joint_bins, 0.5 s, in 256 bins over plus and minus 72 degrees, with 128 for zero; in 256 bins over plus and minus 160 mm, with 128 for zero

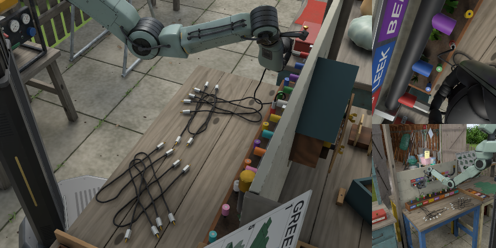R joints 30 45 67 35 -96 124, 798 -218 289, 77 58 -26, -24 -12 -96, 0, tips 21 47 129, 25 65 132, 9 54 77, -13 51 68. Torso joints 767. Base. Camera 163 -1175 980, 21 70 -68, 96 -29 0

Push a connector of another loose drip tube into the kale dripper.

131 122 142 129 121 126 63 126 97 135 123 159 136 128 128 136 128 126 135 128 128 128 128
